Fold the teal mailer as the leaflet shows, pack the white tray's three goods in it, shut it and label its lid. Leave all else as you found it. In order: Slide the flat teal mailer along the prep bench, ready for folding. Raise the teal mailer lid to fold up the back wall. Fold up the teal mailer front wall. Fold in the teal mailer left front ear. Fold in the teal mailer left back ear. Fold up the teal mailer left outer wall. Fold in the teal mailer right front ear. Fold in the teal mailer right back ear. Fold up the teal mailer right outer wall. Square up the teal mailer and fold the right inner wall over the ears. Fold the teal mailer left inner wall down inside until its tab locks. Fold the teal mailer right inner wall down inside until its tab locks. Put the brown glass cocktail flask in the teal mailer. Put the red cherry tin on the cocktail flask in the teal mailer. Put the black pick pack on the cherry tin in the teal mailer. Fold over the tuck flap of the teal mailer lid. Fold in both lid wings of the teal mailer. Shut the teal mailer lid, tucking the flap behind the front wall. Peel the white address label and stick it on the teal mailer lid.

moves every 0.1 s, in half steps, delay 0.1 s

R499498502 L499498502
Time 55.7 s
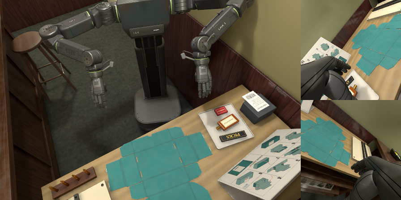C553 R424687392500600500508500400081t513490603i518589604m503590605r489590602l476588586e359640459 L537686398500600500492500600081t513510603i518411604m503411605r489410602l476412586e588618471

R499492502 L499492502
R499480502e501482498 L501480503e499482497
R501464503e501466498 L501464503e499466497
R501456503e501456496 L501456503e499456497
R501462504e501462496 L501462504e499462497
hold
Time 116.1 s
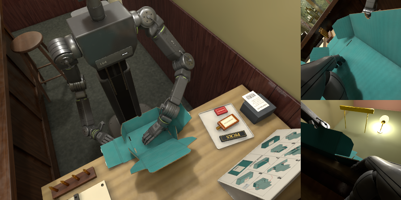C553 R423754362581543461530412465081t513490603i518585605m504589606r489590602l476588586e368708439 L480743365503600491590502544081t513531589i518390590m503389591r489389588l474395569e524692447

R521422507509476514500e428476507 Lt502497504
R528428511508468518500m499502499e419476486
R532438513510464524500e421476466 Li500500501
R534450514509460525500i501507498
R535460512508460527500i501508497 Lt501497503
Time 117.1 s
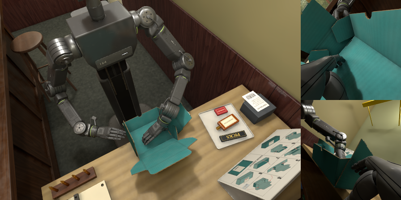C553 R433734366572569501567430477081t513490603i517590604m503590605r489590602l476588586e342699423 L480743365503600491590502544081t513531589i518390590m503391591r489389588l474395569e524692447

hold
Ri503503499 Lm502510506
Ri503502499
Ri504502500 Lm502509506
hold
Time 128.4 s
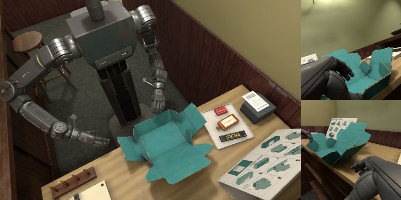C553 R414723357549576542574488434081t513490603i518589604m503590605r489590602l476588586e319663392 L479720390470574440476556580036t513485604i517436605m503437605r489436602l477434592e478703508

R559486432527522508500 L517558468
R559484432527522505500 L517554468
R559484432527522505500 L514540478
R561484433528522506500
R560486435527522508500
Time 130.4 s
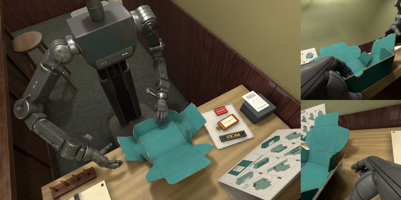C553 R435718333556563553554521418081t513490603i518589604m503590605r489590602l476588586e339675374 L483732383470573438475556579036t513485604i517436605m503437605r489436602l477434592e487705502

Lt500495500i500505500m500505500r500505500l500504500
Lt500495500r500505500l500504500
Lt500495500i500504500m500505500r500505500l500504500
Lt500496500i500504500m500505500r500506500l500504500
Lt500496500i500504500r500505500l500504500
Lt500496500i500504500m500505500r500506500l500505500
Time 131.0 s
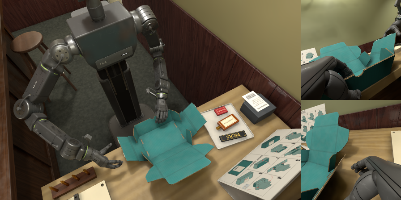C553 R435718333556563553554521418081t513490603i518589604m503590605r489590602l476588586e339675374 L483732383470573438475556579023t513479605i517443605m504444605r489444602l477440592e487705502

Lt500496500i500504500m500505500r500506500l500505500
Lt500496500i500504500m500505500r500506500l500505500
Lt500495500i500504500m500505500r500506500l500505500
Lt500495500i500505500m500505500r500506500l500505500
Lt500495500i500505500m500505500r500506500l500505500
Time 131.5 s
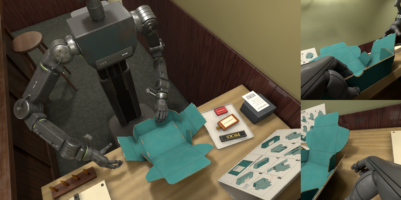C553 R435718333556563553554521418081t513490603i518589604m503590605r489590602l476588586e339675374 L483732383470573438475556579010t513473605i517449605m504451605r489452603l477448592e487705502

Lt500495500i500505500m500505500l500505500
Lt500495500i500505500m500505500l500505500
Lt500495500i500505500l500505500
Lt500498500i500503500m500501500r500501499l500505500
Lt502481492i499509496m500505497r501503498l500504500
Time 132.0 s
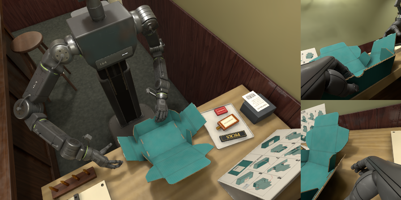C553 R435718333556563553554521418081t513490603i518589604m503590605r489590602l476588586e339675374 L483732383470573438475556579000t513468605i518455606m503456606r489457603l477455592e487705502

Lt505465479i499518490m501510494r501505497
Lt507457467i498524485m501513491r501506497
Lt507459468
Lt506460469i499526485m500515491l500502500
hold
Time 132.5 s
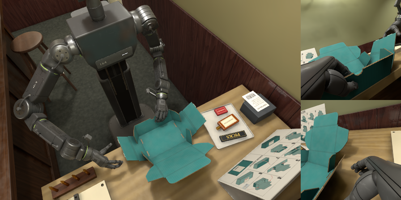C553 R435718333556563553554521418081t513490603i518589604m503590605r489590602l476588586e339675374 L483732383470573438475556579000t515464604i518454605m504456605r489458602l477458592e487705502

Lt505461470i498527484
Ll501503499
hold
Rt503503501m500509499r499507497l498504497
Rm500511498r498518491l496507495
hold
Rl497506496
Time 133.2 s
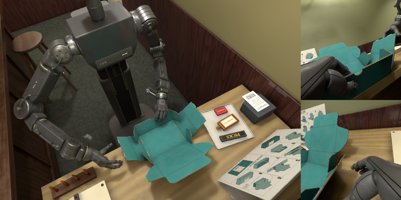C553 R435718333556563553554521418081t515492604i518589604m503597604r488597600l475589585e339675374 L483732383470573438476557579000t514464604i517454606m503456605r489458602l476460592e487705502

Rl498506495
Rl498506495
Rl498505496
Rl499503497 Ll502502499
hold
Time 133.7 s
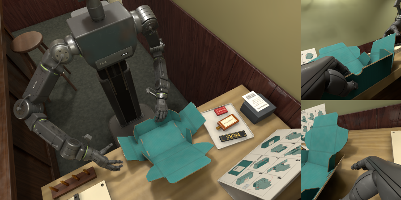C553 R435718333556563553554521418081t516493604i518589604m503601603r487608594l471598578e339675374 L483732383470573438476557579000t514464604i517454606m503456605r489458602l476460592e487705502

hold
R528512474500496496500 Lt504461470i498527483
R554524447499490490500
R578536424498486487500
R589542416498484487500
R597544430501482489500
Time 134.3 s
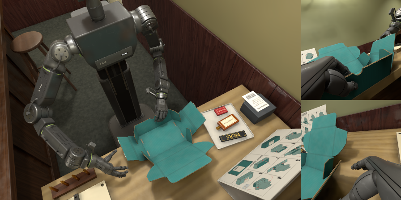C553 R442722324557561556559518421081t516493604i518589604m503601603r487608594l471598578e348681371 L483732383470573438476557579000t514464604i518455605m503457605r490459601l477461592e487705502

R605544450505476491500
R608542481507472492500
R605538507505466491500
R594532524496466486500
R580526532485468481500
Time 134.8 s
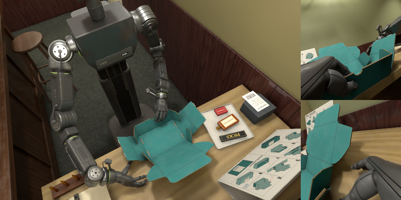C553 R461731317550555567573516433081t516493604i518589604m503601603r487608593l471598578e379686363 L483732383470573438476557579000t514464604i518455605m503457605r490459601l477461592e487705502

R570520531478470477500 Lt503461471r501504499l502501499
R560518532477474476500
R536514538480482482500
R513508543485492490500
R490502549489500494500e427544529
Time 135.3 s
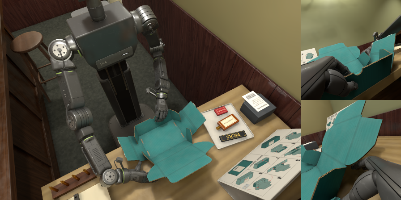C553 R473735324545557569585497447081t516493604i518589604m503601603r487608593l471598578e398684363 L483732383470573438475557579000t514464604i518455605m503457605r490459602l478461591e487705502

R481498549e418540530 L499500502502498501500
R481496544495504497500 L500498496511498506500
R485496537 L502496492521498511500
R487494527497502496500t501500500 L505494487528496515500e447518463
R489492524500502496500 L506494485534496516500e464518458
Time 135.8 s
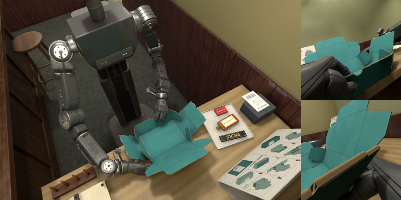C553 R471735331547559565584493446081t516493604i517589604m503601603r487608593l471598578e385691368 L483732383468575443473551582000t514464604i518455605m503457605r490459602l478460591e484706501

R491492520505502496500i501499500 L508494486536494517500e485516456
R491490520510502499500 L509494487536494517500r501505498l500501500e505516453
R492490519514502499500i501498501 L510496485535494519500e521514452
R492490519518504501500t500501499i501496501 L510496485535494519500e536512451
R493488521524506502500t500500499i500491503 L509496484535494519500e545508450
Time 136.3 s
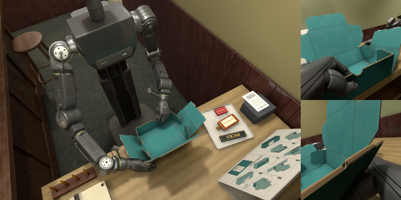C553 R469733335549555567583495444081t516493604i518590604m503601603r487608593l471598578e380693371 L484731380460582460466527590000t514465604i518455605m503457605r490458602l477460592e481709493

R494486524532510504500t502499499i500490503 L509498484535494519500
R494484524537512504500t504501500i500491502 L509498484533494518500
R495484522537512507500t505502500 L509500484532494517500i498526484l502502499e535504444
R498484517540510510500t505502500i500497501 L507500488523496512500
R499484511542510516500 L504500493514498508500i498524485
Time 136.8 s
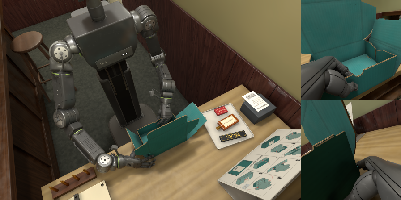C553 R468730339553541574579509439081t517494604i517584606m503601603r487608593l471598578e376694372 L485730378450584478462502592000t513466604i517457604m503458605r490458602l477460592e488711483

R502484505542508518500
R503484504541508520500
R504484502543508521500
R506482501542508523500 Lt504458470i498522486m501513493r500505497l503503499
R506484501542506523500
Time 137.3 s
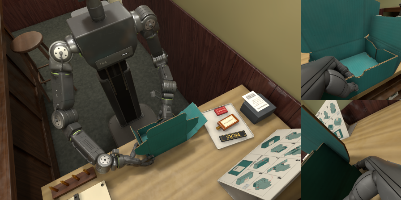C553 R468727339554526580572536441081t519493603i517587605m503601603r487608593l471598578e376692370 L486730377449584481462497592000t513467604i517458604m503458605r490458602l477460592e491711480

R505484498543504521500
R505486498543504521500
R506486497540506522500
R508486502530512525500
R510488507515520526500
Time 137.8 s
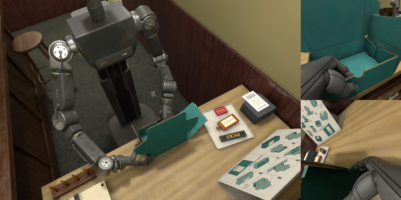C553 R469724338554510583563561451081t519493603i518588605m503601603r487608593l472598578e379689367 L486730377449584482462497592000t513467604i518458604m504458605r489458602l477460592e491711480

R510490515499526527500
R509492521485530524500e443484496
R510496524475530521500 L500502500
R510498524466528516500t496506502i499504498r500500501
R511500526464526512500t494512502i498507497
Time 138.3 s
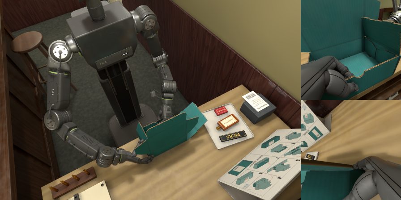C553 R471723340566523572542567439081t520494603i518586605m503601603r487608593l471598578e371687365 L486730377449584482462497592000t513467604i518458604m504458605r489458602l477460592e491710480

R511502526461522509500t491512502i497509496
R509500521470516504500t491508500i498508496
Rt493502499i499504498
R502502508t497498498i501500500 Lt505458470i498521488m500512493r501505498l502503498
hold
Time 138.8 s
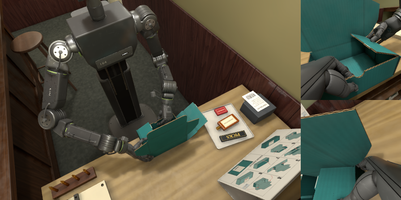C553 R473724342572539557531556423081t515502604i516595602m503601603r487608594l471598578e365685366 L486730377449584482462497592000t513467604i518458604m504458605r489458602l477460592e491710480

hold
hold
hold
hold
R500504509487496500500
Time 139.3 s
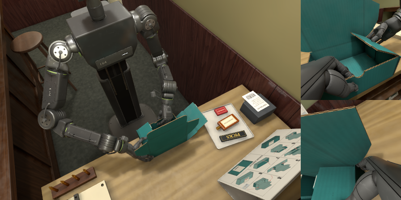C553 R473724342572539557531555423081t516499603i517595602m503601603r487608594l471598578e365685366 L486730377449584482462497592000t513467604i517458605m504458605r489458602l477460592e491710480

R495508513473494499500
R492514514464488494500
R492518511463484489500
R491520509469478486500t499504502
R491520504474476486500t498510502
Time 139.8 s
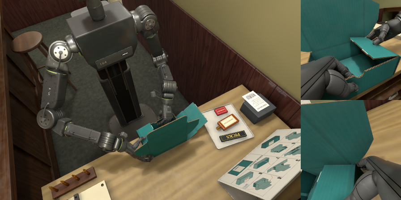C553 R472726343571546554537541417081t520498603i517597601m503601603r487608594l471598578e363685367 L486730378448584482462497592000t513467604i517458605m504458605r489458602l477460592e491710480

R492518502t497512502
R495514504488488493500t495507502
Rt494503501
Rt491499501
hold
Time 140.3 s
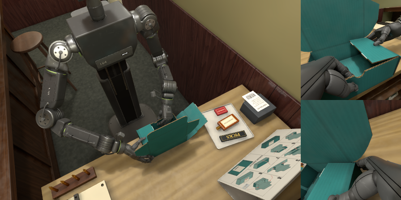C553 R470727343568547556547530417081t530500603i518597601m503601603r487608594l471598578e362685367 L486730378448584482462497592000t513467604i517458605m504458605r489458602l477460592e491710480

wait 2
R499506506 Lt501475488i499511494m500507496r501503499l502502499
Lt500501500i500501500m500501500r500501500l500501500
Li500499500m500499500r500499500l500499500
Lt500501500i501498500m501498500r500498500l500498500
Lt500500499i500497500m500497500r500497500
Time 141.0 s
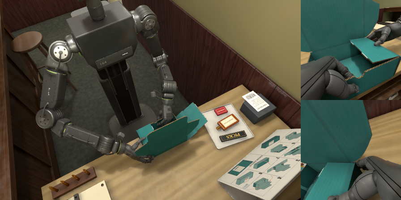C553 R471727343568547556547530417081t530499603i518596601m503601603r487608594l471598578e362685367 L486730377448584481461497592000t513470605i517457605m503458605r489458602l476460592e491710480

Lt500501499i500497500m500496500r500496500l500496500
Lt500506499i500491500m500490500r500492499l500485501
Rt476500501 Lt500511499i500487500m500486500r500489500l500482500
Rt476503501 Lt500511499l500486500
Rt477502500 Lt500505500i500493501r500491500l501493499
